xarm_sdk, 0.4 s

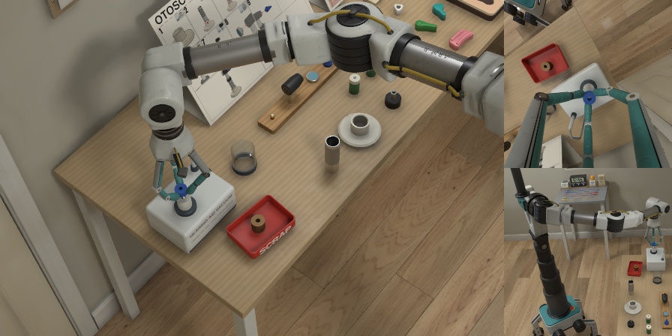R 663 -337 933, 0 0 -100, 99 -12 0, 20, tips 0 -13 198, 16 9 199, -15 9 199. Base. Camera 362 588 2350, 9 -57 -82, -99 -8 -6
arm.set_servo_cartesian([662.6, -336.8, 933.1, -179.8, 0.1, 83.3])
arm.set_gripper_position(97)
arm.move_thumb(0.0, -13.3, 198.4)
arm.move_index(15.5, 8.9, 199.1)
arm.move_middle(-15.3, 9.1, 199.2)
base.move(0.0, 0.0, 0.0)

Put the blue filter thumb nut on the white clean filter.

arm.set_servo_cartesian([661.2, -335.9, 927.5, -179.7, 0.1, 74.3])
arm.set_gripper_position(25)
arm.move_thumb(0.0, -1.4, 194.3)
arm.move_index(-1.3, -0.2, 192.7)
arm.move_middle(1.9, -1.2, 192.2)
base.move(-0.2, 0.1, 0.0)
